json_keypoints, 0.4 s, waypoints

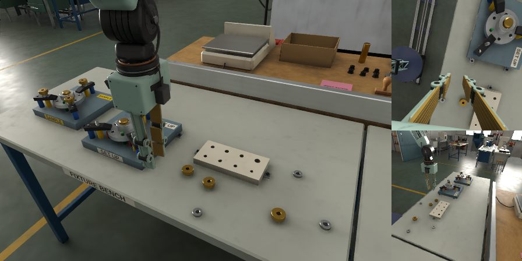R 693 185 119, 1 1 -100, 99 11 1, 41. Base. Camera 287 -204 579, 69 43 -58, 50 -86 -5
{"arm": {"points": [692.0, 183.0, 239.0, 662.5, 181.1, 118.8, 722.8, 188.0, 119.2]}, "base": [0.0, 0.0, 0.000]}

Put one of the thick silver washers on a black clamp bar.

{"arm": {"points": [663.3, 43.3, 178.0, 632.3, 45.5, 58.2, 692.9, 40.4, 57.9]}, "base": [0.0, 0.2, 0.000]}
